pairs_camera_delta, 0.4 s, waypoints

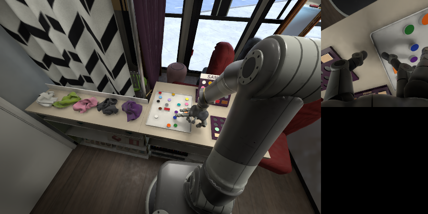R 235 111 812, -2 61 79, -80 -49 35, 39, tips 0 -32 176, 30 124 157, 0 30 178, -30 123 159. Base. Camera 771, 0 -62 -78

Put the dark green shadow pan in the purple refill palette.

position x=-117 y=+1 z=+8 rotation rx=-0.5 ry=+0.7 rz=+0.3 thumb thumb_x=+0 thumb_y=+0 thumb_z=+0 index index_x=+0 index_y=-1 index_z=+1 middle middle_x=+0 middle_y=+0 middle_z=+0 ring ring_x=+0 ring_y=+2 ring_z=-2
